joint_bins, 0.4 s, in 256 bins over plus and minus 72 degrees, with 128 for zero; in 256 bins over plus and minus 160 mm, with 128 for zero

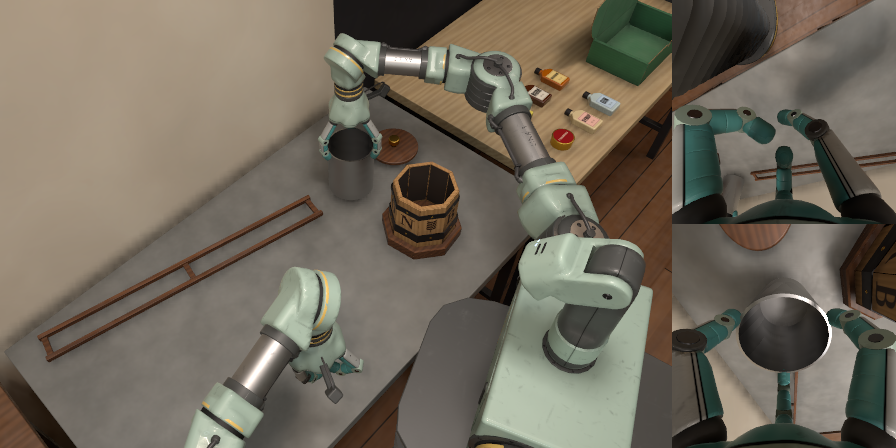R joints 106 58 -103 75 -119 113 44, 532 -462 144, 0 0 -100, -42 91 0, 102, tips 0 -60 147, 52 29 147, -50 28 147. L joints 98 26 -76 124 -118 124 130, 362 77 188, 0 0 -100, 28 96 0, 10, tips 0 0 146, 17 -9 108, -17 -10 108. Torso joints 310. Base. Camera 143 428 1131, 26 -54 -80, -92 -40 -3

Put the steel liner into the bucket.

149 128 122 132 124 149 119 156 128 128 128 128 128 128 127 127 128 128 128 128 128 128 128 128 18 128 128 128 128 128 128 128 128 128 128 128 128 128
